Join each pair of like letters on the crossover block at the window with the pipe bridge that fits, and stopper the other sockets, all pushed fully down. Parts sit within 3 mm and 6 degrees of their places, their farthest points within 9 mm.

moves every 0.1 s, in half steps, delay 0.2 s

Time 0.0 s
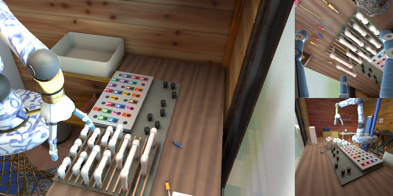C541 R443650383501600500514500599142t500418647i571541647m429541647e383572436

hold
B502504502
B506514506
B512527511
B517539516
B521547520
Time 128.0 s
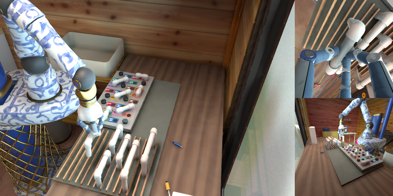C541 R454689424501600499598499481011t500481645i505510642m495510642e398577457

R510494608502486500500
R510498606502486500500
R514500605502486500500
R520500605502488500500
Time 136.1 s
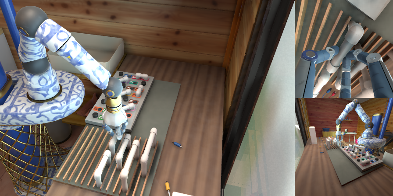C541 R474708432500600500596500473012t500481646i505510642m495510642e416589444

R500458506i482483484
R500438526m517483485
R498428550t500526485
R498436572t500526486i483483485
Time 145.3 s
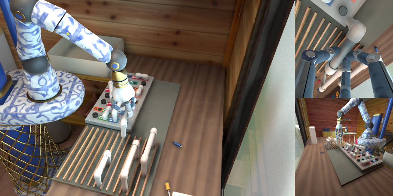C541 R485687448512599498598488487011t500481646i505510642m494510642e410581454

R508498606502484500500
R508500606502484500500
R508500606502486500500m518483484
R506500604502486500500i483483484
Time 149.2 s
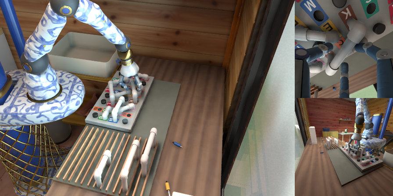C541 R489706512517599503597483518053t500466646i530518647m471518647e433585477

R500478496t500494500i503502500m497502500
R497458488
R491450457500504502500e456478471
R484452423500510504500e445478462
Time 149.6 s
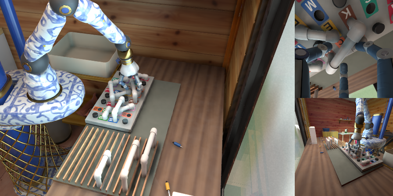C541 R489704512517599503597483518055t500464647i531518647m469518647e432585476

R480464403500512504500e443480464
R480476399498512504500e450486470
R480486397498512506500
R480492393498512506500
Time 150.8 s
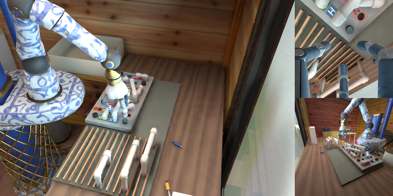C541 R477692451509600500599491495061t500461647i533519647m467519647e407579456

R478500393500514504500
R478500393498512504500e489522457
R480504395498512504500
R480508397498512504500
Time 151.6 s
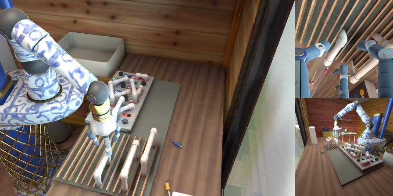C541 R467694406502600500597498477061t500461647i533519647m467519647e404590437

R497516490
hold
hold
hold
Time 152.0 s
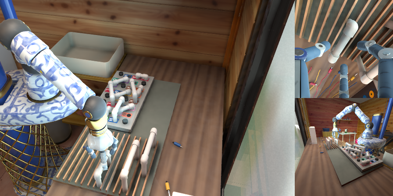C541 R465700397501600500596499473061t500461647i533519647m467519647e405594432

R500518502t500506500i494497500m505497500
R498536502t500511500i489494500m510494500
R498538500t500512500i488494500m511494500e505518484
R496526500t500512500i488493500m511494500e501514486
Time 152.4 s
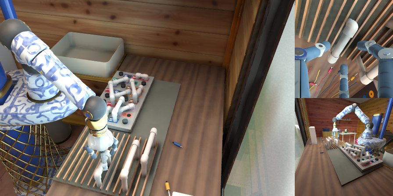C541 R465701397501600499596499473059t500462647i533518647m468519647e405595432

R496514502t500512500i489494499m511494499
Rt500508500i494497499m505497499
R500500500t500501500i495497500m505497500
Rt500507497i491494496m508495496
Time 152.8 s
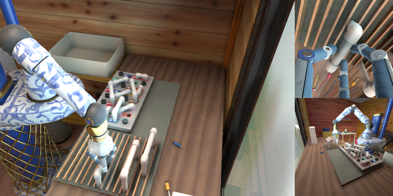C541 R464707397501600500596499473029t500477647i519511647m480512647e406597429

Rt500520490i476485485m523486486
Rt500531482i466479471m533480473
Rt500532480i470479471m530480473
Rt500532481i476480477m524481478
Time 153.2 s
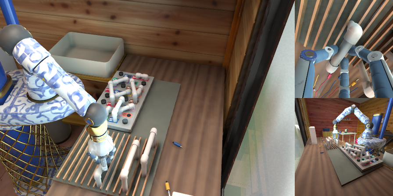C541 R464707397501600500596499473017t500479647i511509645m488509644e406597430

Rt500530483i477481479m522482480
Rt500529483i478481479
hold
Rt500527484i479481480m521482481
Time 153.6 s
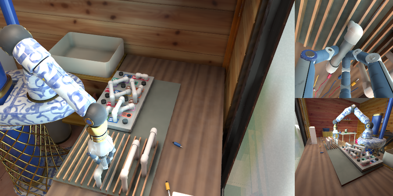C541 R464707397501600499596499473011t500481646i505509642m494509642e406597430

R500496500t500527485i480482482m520483483
R500476500t500526485m519483483
R500454504500498500500
R502432524500492500500t500526486i481482483m519483484
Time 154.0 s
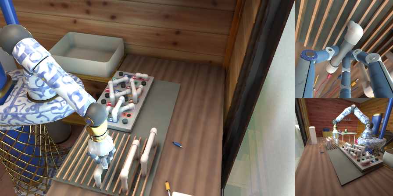C541 R464707397501600500596499473011t500481646i505509643m494509642e406597430

R504418548500486502500
R506424572500478502500m518483484
R509440588502474500500t500525486i481483483
R510454598502470500500t500525487i482483484m517484485e484462551
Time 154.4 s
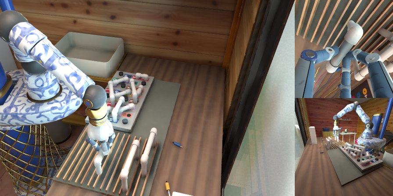C541 R465691404501600499598499481011t500481646i505509643m494509642e403590437

R508462602502468500500t500524487e488468551
R508468604500468502500i483484485m517484486e492470553
R510472608500466502500m516484486
R510478608502466500500
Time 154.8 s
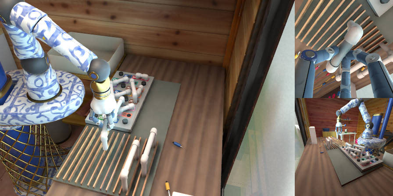C541 R467682426501600499600499503011t500481646i505509643m494509642e400581449

R510482608502466500500
R511486610502466500500m516485486
R511488610502466502500e501490536
R509490610502466502500e504494528
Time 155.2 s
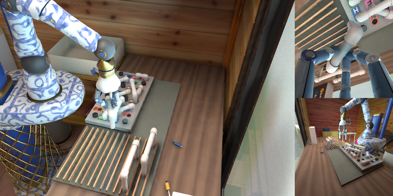C541 R469677449501600499596499528011t500481646i505509643m494509642e399575461

R511494610502466500500e508494523
R511498610502466500500
R511498610502466500500
R511498610502466500500
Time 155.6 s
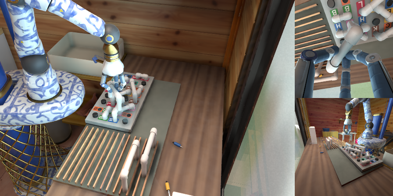C541 R472675473501600499586500551011t500481646i505509643m494509642e400573469

R511500610502466500500
R510500608502466500500
R510500608502468500500e552516494
R510502608502468500500
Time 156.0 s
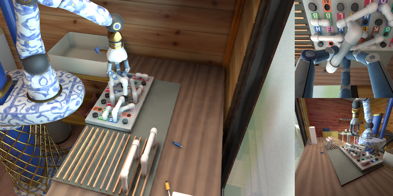C541 R474675497501600499570500572011t500481646i505509643m494509642e405574471

R510506608502466500500
R508512608502466500500
R510518606502468500500
R510532602502468500500
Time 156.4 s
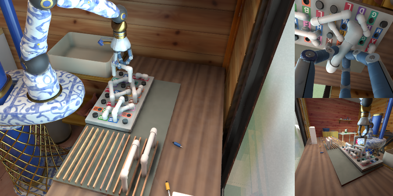C541 R476676521500600500550500587011t500481646i505509643m494509642e418578472

R507548590502472500500
R504568558502482500500e562542527
R502578524502492498500e549538514
R500566504
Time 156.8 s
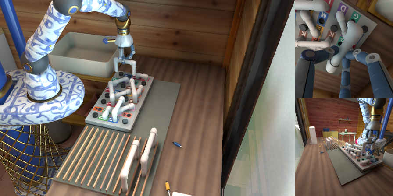C541 R477685541499600500530500595011t500481646i505509643m494509642e435586480

R500544498
R500520498
R500504498
hold
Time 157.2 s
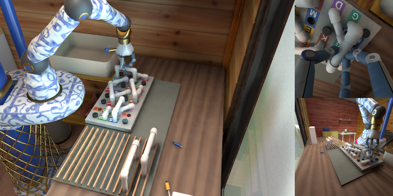C541 R478698543500600500528500596011t500481646i505509643m494509642e443592483

hold
R500504500504500500500
R498510498506498498500
R498514498
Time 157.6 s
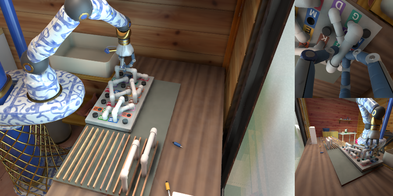C541 R478698543501600501528499596011t500481646i505509643m494509642e443592483

R500516500502500500500
R500522500
R500526500
R500532500
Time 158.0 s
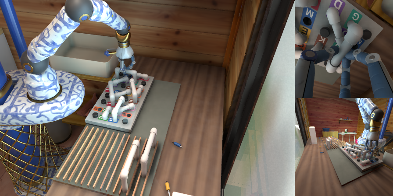C541 R478701543501600504527496596011t500481646i505509643m494509642e444593482

R500534500
R500524498m517484485
Rt500525487i482483484m517484485
Rt500526485i480482482m519483483
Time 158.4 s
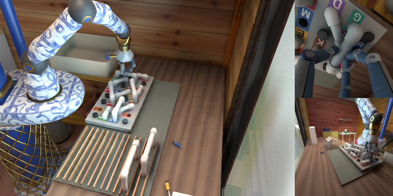C541 R478706543501600503527496596011t500481646i505509642m494510642e446595483

Rt500527485i480481481
R500514500t500526485i480482482m520484483
R500508500t500518491i489487490m512489491
R500502500t500501498i507498500m494500501
R500502500t500489501i521506504m481508504
R500502500t500487501i523509505m480508505
Rt500487501i524509504m479508504
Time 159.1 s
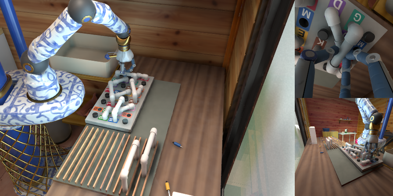C541 R478706543501600503528496596012t500480646i505510642m494510642e446595483

Rt500494501i513504502m489502502
Rt500499500i503500500m496499500
Ri498498500
R500496500t500497500i501500500m497501500
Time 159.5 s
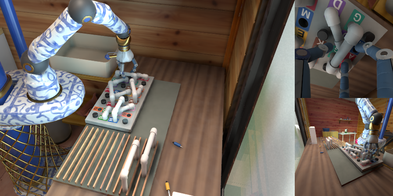C541 R478706543501600504528496596051t500467647i530518647m473518647e446595483

R500478498t500494500i504502500m495503500
R501458490500502500500
R503442464500512500500
R505436435500520500500
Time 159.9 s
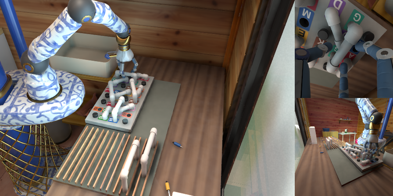C541 R478704543501600504527496596054t500465647i531517647m470517647e445594483

R507444415500526500500e444466450
R509458405498530502500
R510470401498530502500
R510476401498532502500
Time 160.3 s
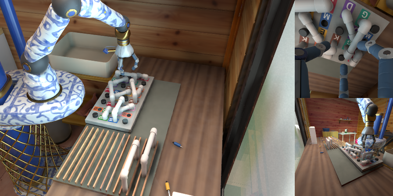C541 R479691530502600504540496592061t500461647i533519647m467519647e434586474

R510482399498532500500
R512486397498532500500
R512490395498532502500
R510494395498532502500e474498472
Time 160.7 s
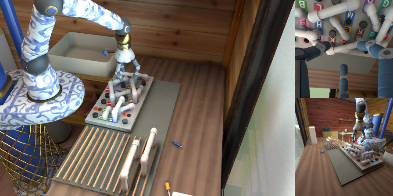C541 R481686508502600503560497580061t500461647i534519647m467519647e422581467

R510498397498532500500e478502472
R510498397498532500500
R510500397498532500500
R512500395500534500500
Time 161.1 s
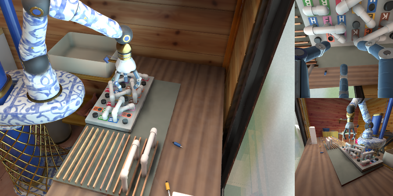C541 R483684485502600502578497563061t500461647i534519647m467519647e416580461

R512500395500534500500
R510500397498532500500
R510500397498532500500e501516466
R510500397498532500500e503520462
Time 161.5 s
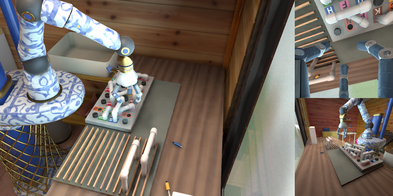C541 R486684462502600502591497541061t500461647i534519647m467519647e414582455

R510500395498532502500e505522465
R512500397498532500500e507524467
R512500397498532500500e509528467
R510500395498534500500e513530467
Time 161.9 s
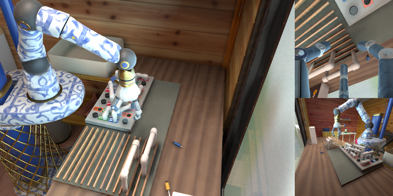C541 R488684439501600501598499518061t500461647i534519647m467519647e414586448

R510504397498534500500e515534465
R510510399498532500500
R511518405498528500500
R510526419498526500500
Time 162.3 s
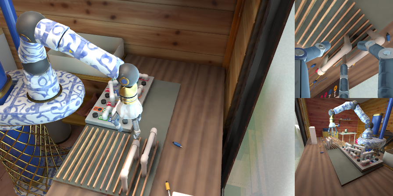C541 R490684416501600501600499493061t500461647i534519647m467519647e417593440

R508530445498518500500
R504526472498508500500
R501514490
R500504498500500498500
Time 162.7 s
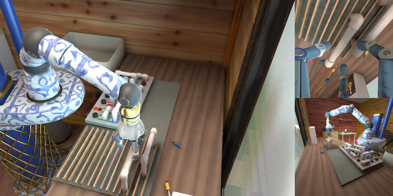C541 R492690399500600500597500474061t500461647i534519647m467519647e422602433

R500500502
hold
hold
hold
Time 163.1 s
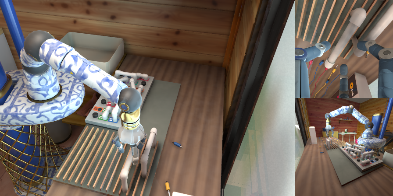C541 R492692398501600500596499473061t500461647i534519647m467519647e422603432

R500520500t500506500i494497500m505497500
R498538500t500512500i489494500m510494500
R496538500t500512500i489494500m511494500
R496526502t500513500i489494500m511494500
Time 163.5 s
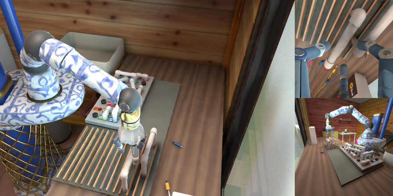C541 R492693398501600500596499473059t500462647i533519647m467519647e422604432

R498514500t500512500i489494500m511494500
R500504500t500505499i494496498m505497498
Rt500514494i481489490m518490491
Rt500525485i470482477m529482478
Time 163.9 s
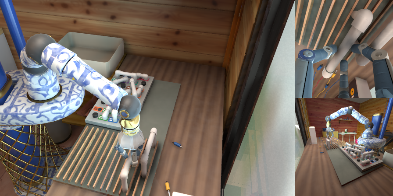C541 R491699398501600500596499473030t500478647i520512647m480512647e423606431

Rt500532480i465479470m534479471
Rt500531480i475481476m525481477
Rt500532480i476480477m524480477
hold
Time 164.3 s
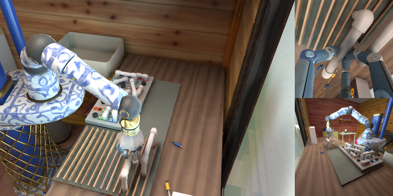C541 R491699398501600500596499473012t500480646i505509641m494509641e423606431

hold
R498476500
R498452504
R496430526e484464521
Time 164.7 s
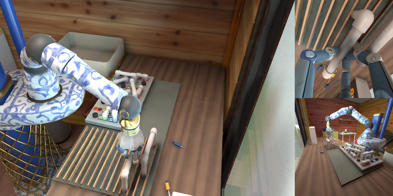C541 R491699398501600500596499474011t500481645i505510641m494510641e423606431

R494420553e477450534
R492428577e475444546
R489444593500502500500e478444552
R490458601e478448554
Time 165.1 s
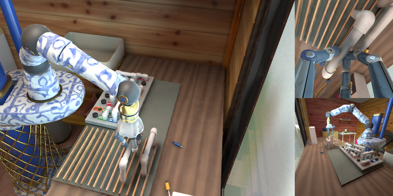C541 R491686404501600500596499474011t500481645i504510642m494510642e419598436

R488466605e480454554
R488472607
R488476609
R488482609502500502500
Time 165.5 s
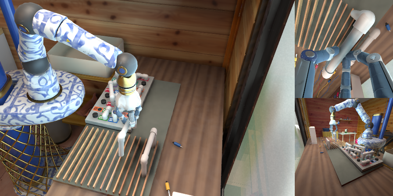C541 R488676425502600499596498473011t500482645i504510642m494510642e414586448

R488488609
R489492611
R489492611
R488494609e493486539
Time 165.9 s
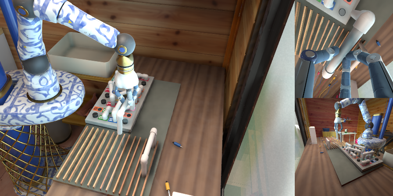C541 R486672448501600499596499473011t500482645i504510642m494510642e411579460

R488498609e494488533
R488500609e499490534
R488500609e502494532
R488500609
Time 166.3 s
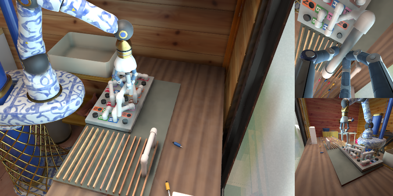C541 R484671473501600500596499473011t500482645i504510642m494510642e409575470

R488498609502502500500
R488498609
R488500609
R490502607
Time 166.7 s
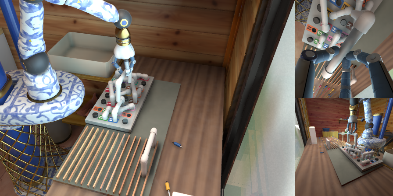C541 R481671497501600500596499472011t500482645i504510642m494510642e410574477

R490508607
R490520605e547518514
R489534597
R493558563
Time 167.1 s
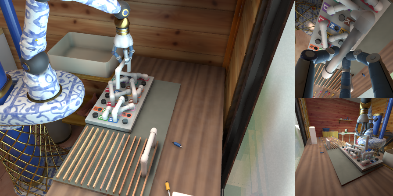C541 R479672521501600500596499472011t500482645i504510642m494510642e415575482

R496574528
R499564508
R500544500t500530481m525479475
R500522498
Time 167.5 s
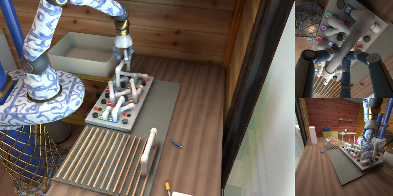C541 R477684535500600500596500472011t500482645i504510642m494510642e427581485

hold
hold
hold
hold
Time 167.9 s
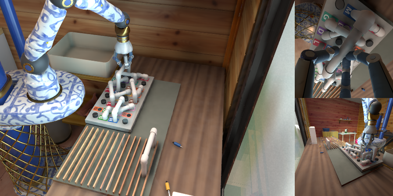C541 R477690536501600501596500472011t500482645i504510642m494510642e430582486

R498500500497496492500
R496500502495494486500
R498502502495496488500
R500508500
R502512498
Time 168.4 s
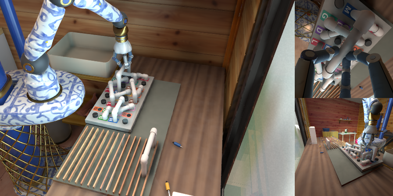C541 R477690536506600499596494474011t500482645i504510642m494510642e428581487

R500516498
R498522500
R498526500
R500530500
